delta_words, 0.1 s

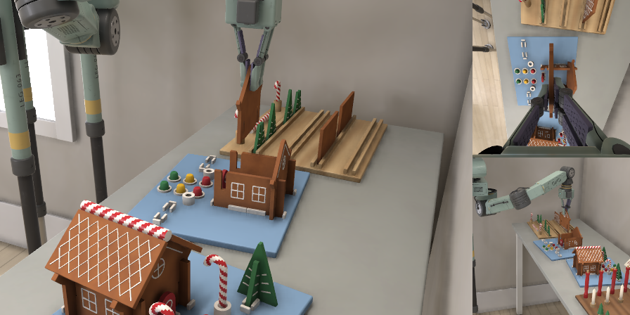R 34 245 902, 1 100 0, 95 -1 -30, 7. Base. Camera 474, 1 40 91, 100 -3 0

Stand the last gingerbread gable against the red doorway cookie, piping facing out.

R left 23 down 18 near 24 tipaway 0 open 1 B500500500
